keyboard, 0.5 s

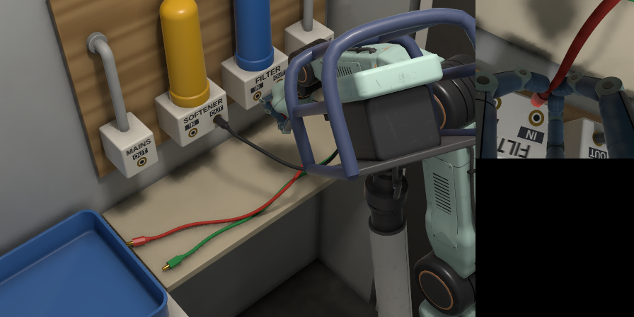R 34 1099 1185, -25 90 36, -83 0 -56, 4, tips 0 -15 132, 2 3 134, -8 6 131. Camera 1276, -4 72 70, 100 6 0

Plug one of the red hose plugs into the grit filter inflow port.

> a10 r9 s7 q3 x2
